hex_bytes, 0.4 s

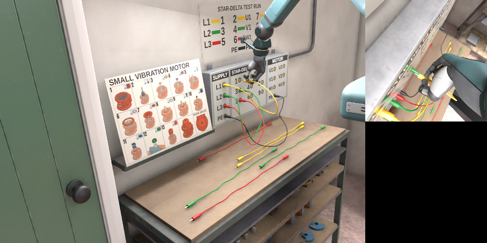R 266 309 1329, -60 78 -17, 60 59 54, 1, tips 18 34 107, 19 54 108, 7 45 63. Camera 1472, -3 33 94, 100 9 0

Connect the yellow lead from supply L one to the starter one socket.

80980480B800800800FFF7F37B38277F2834826800800800
